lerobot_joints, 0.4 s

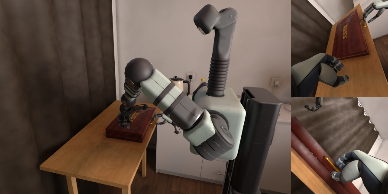R joints 125 119 -11 117 -61 -14 -131, 360 -387 50, 87 0 -49, 49 1 87, 22, tips 12 22 104, 18 56 105, 3 57 105, -11 58 102. L joints 132 0 51 102 24 -7 -31, 457 -86 156, -7 7 -100, -64 76 9, 26, tips 12 -20 104, 18 -59 106, 3 -59 105, -11 -59 102. Torso joints 720. Base. Camera 147 720 637, 24 -91 -34, -97 -25 1
{"right_j1.pos": 125.3, "right_j2.pos": 118.9, "right_j3.pos": -10.8, "right_j4.pos": 116.8, "right_j5.pos": -60.9, "right_j6.pos": -14.2, "right_j7.pos": -130.6, "right_grip.pos": 27, "right_thumb_x.pos": 12.3, "right_thumb_y.pos": 22.4, "right_thumb_z.pos": 104.2, "right_index_x.pos": 17.7, "right_index_y.pos": 56.5, "right_index_z.pos": 105.2, "right_middle_x.pos": 3.2, "right_middle_y.pos": 56.9, "right_middle_z.pos": 105.3, "right_ring_x.pos": -11.0, "right_ring_y.pos": 57.6, "right_ring_z.pos": 101.6, "left_j1.pos": 131.7, "left_j2.pos": 0.1, "left_j3.pos": 50.9, "left_j4.pos": 102.2, "left_j5.pos": 24.3, "left_j6.pos": -7.5, "left_j7.pos": -31.3, "left_grip.pos": 33, "left_thumb_x.pos": 12.1, "left_thumb_y.pos": -19.7, "left_thumb_z.pos": 104.3, "left_index_x.pos": 18.1, "left_index_y.pos": -58.7, "left_index_z.pos": 105.7, "left_middle_x.pos": 3.2, "left_middle_y.pos": -58.5, "left_middle_z.pos": 105.5, "left_ring_x.pos": -10.6, "left_ring_y.pos": -59.0, "left_ring_z.pos": 102.2, "t1.pos": 719.9, "forward.pos": 0.0, "left.pos": 0.0, "turn_left.pos": 0.0}

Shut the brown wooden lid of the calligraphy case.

{"right_j1.pos": 104.3, "right_j2.pos": 115.2, "right_j3.pos": 9.5, "right_j4.pos": 120.5, "right_j5.pos": -56.8, "right_j6.pos": -15.3, "right_j7.pos": -123.2, "right_grip.pos": 44, "right_thumb_x.pos": 12.3, "right_thumb_y.pos": 15.3, "right_thumb_z.pos": 104.2, "right_index_x.pos": 17.7, "right_index_y.pos": 63.6, "right_index_z.pos": 105.2, "right_middle_x.pos": 3.2, "right_middle_y.pos": 64.0, "right_middle_z.pos": 105.3, "right_ring_x.pos": -10.0, "right_ring_y.pos": 64.6, "right_ring_z.pos": 102.6, "left_j1.pos": 131.6, "left_j2.pos": 0.0, "left_j3.pos": 50.9, "left_j4.pos": 102.1, "left_j5.pos": 24.3, "left_j6.pos": -7.5, "left_j7.pos": -31.3, "left_grip.pos": 33, "left_thumb_x.pos": 12.3, "left_thumb_y.pos": -19.9, "left_thumb_z.pos": 105.1, "left_index_x.pos": 18.0, "left_index_y.pos": -58.7, "left_index_z.pos": 105.7, "left_middle_x.pos": 3.2, "left_middle_y.pos": -58.6, "left_middle_z.pos": 105.5, "left_ring_x.pos": -10.6, "left_ring_y.pos": -59.0, "left_ring_z.pos": 102.2, "t1.pos": 720.1, "forward.pos": -0.1, "left.pos": 0.1, "turn_left.pos": 0.0}
